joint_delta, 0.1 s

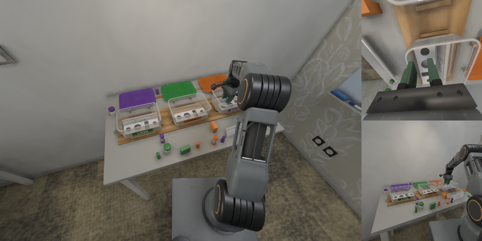R joints 13 38 79 0 63 60, 584 -124 107, 1 0 -100, 96 29 1, 26. Torso joints 479. Base. Head -2 52. Camera 15 164 642, 61 -2 -79, -3 -100 0

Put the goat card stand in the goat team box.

R518404650499451472540 B500500500 E499500
